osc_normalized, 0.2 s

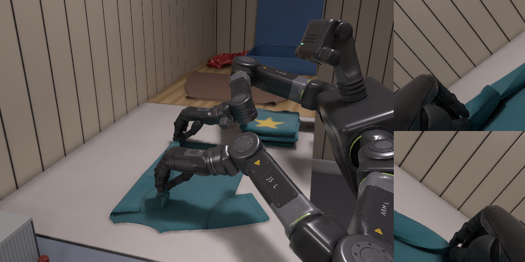R 603 -92 30, 53 -11 -84, 82 -17 54, 0, tips 16 42 125, 22 55 127, 3 49 126, -12 47 122, -28 49 110. L 589 213 46, 53 -11 -84, -82 18 -54, 0, tips 14 -38 125, 22 -51 126, 4 -48 125, -12 -47 122, -28 -49 110. Base. Camera 437 944 479, 10 -92 -38, -99 -10 -1

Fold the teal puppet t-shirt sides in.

[-0.009, 0.000, -0.017, -0.006, -0.034, 0.001, 1.00, 0.000, 0.000, 0.000, 0.000, 0.000, 0.000, 0.000, 0.000, 0.000, 0.000, 0.000, 0.000, 0.000, 0.000, 0.000, -0.012, 0.000, -0.067, -0.003, -0.033, 0.000, 1.00, 0.000, 0.000, 0.000, 0.000, 0.000, 0.000, 0.000, 0.000, 0.000, 0.000, 0.000, 0.000, 0.000, 0.000, 0.000, 0.000, 0.000, 0.000]
